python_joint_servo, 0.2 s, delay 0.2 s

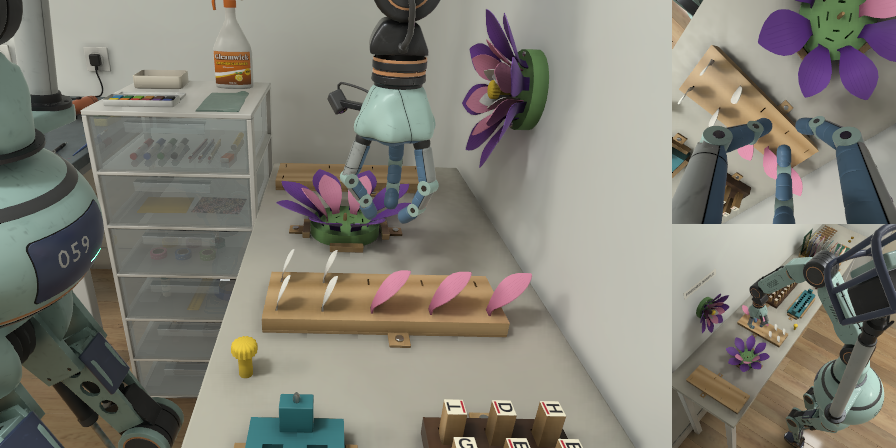R joints -5 30 105 0 38 -21, 479 41 112, 1 1 -100, 90 43 1, 32, tips 0 -24 146, 21 12 147, -20 12 147. Torso joints 290. Base. Camera 481 -534 365, -10 89 -44, 99 13 3
arm.servo_j([-0.080, 0.530, 1.825, -0.008, 0.660, -0.361])
arm.gripper.move(0.032)
arm.move_thumb(0.000, -0.024, 0.146)
arm.move_index(0.021, 0.012, 0.147)
arm.move_middle(-0.020, 0.012, 0.147)
torso.move(0.290)
base.move(0.000, 0.000, 0.000)

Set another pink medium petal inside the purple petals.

arm.servo_j([0.084, 0.572, 1.761, 0.025, 0.683, -0.260])
